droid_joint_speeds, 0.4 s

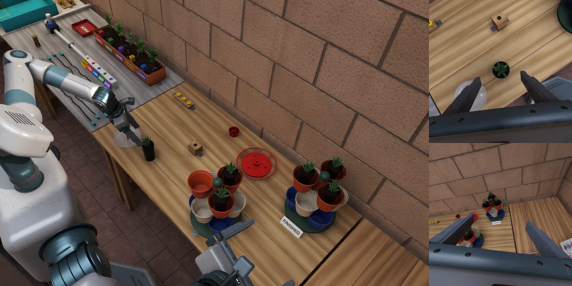R joints 14 86 54 125 104 -96 -133, 409 -471 659, 80 18 -57, 1 -96 -29, 128. L joints 74 84 -95 135 -121 59 42, 458 395 172, 36 -11 -93, -29 -96 0, 98. Torso joints 768. Base. Camera 151 -647 1340, 37 53 -76, 84 -55 2

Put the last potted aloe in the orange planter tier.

[0.00, 0.00, 0.00, 0.00, 0.00, 0.00, 0.00, 0.00, -0.18, -0.18, -0.07, -0.17, -0.27, -0.15, 0.14, 0.30, 0.000, 0.000, 0.000, 0.000]
